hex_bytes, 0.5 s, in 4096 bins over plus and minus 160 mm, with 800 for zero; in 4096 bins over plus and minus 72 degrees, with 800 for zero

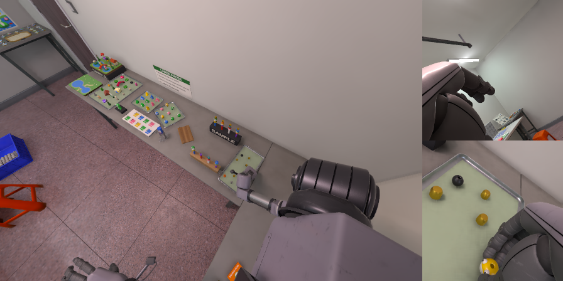R 237 964 280, 0 100 0, 69 0 73, 16, tips 15 33 124, 22 64 125, 5 63 125, -12 41 59, -27 38 54. L -378 599 -125, -77 61 19, 58 79 -19, 96, tips 15 12 123, 26 -105 124, 5 -106 125, -16 -106 122, -40 -102 103. Base. Camera 983, 0 87 50, 100 0 0

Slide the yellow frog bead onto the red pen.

91978A5E680180074DFB88008008008008008008008008007FE80D7E67FD80D7E4800800800800800800000800800800800800800800800800800800800800800800800800800
